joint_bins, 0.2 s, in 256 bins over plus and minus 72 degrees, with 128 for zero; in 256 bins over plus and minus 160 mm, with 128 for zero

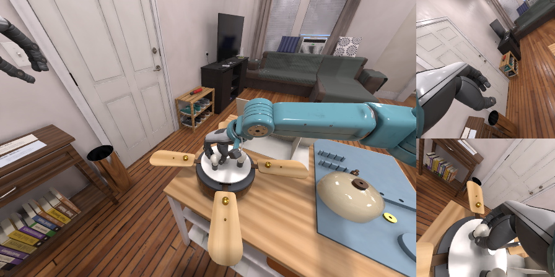R joints 107 32 -97 108 73 -53 36, 506 -25 186, 0 0 -100, 68 74 0, 27, tips 15 24 124, 21 67 125, 4 65 125. L joints 142 75 -89 108 80 -79 36, 507 388 466, 34 1 -94, -94 -5 -34, 26, tips 15 -26 124, 21 -68 125, 5 -68 125. Torso joints 257. Base. Head 0 39. Camera 174 0 543, 78 0 -63, 0 -100 0

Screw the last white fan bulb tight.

128 128 128 128 128 128 128 28 129 135 124 127 123 126 128 124 127 128 128 128 128 128 128 128 70 128 128 128 128 128 128 128 128 128 128 128 128 128 128 128
